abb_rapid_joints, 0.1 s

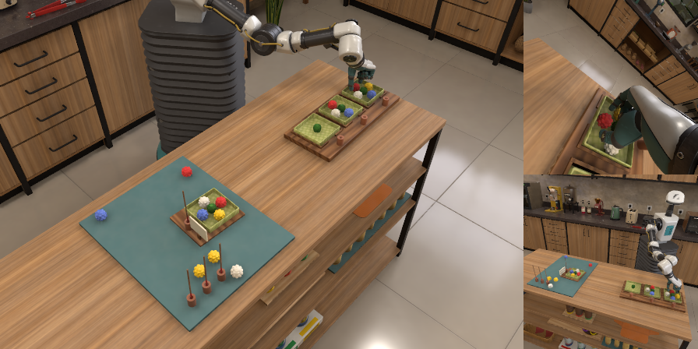R joints 64 20 53 45 -95 -60, 653 -322 52, 0 0 -100, 56 83 0, 27, tips 15 18 124, 15 76 126, 7 44 69, -10 41 61, -22 39 55. Torso joints 256. Base. Camera 493 -1863 1095, -9 70 -71, 99 12 0
MoveAbsJ [63.5,19.6,53.5,45.2,-94.9,-60.1], vmax, fine, tool0;
g_MoveTo 27.4;
Set_thumb [15.2,17.7,124.3];
Set_index [15.2,76.1,125.7];
Set_middle [6.8,44.0,69.1];
Set_ring [-10.1,41.1,60.8];
Set_little [-21.6,39.4,54.5];
Set_torso [255.8];
Set_base [0.0,0.0,0.0];

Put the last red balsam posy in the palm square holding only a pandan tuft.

MoveAbsJ [62.8,21.7,59.1,47.8,-99.4,-57.6], vmax, fine, tool0;
g_MoveTo 28.0;
Set_thumb [15.3,16.5,124.3];
Set_index [15.1,76.8,125.6];
Set_middle [6.2,43.4,73.5];
Set_ring [-10.1,41.4,63.2];
Set_little [-21.8,40.1,55.7];
Set_base [0.0,0.1,0.0];
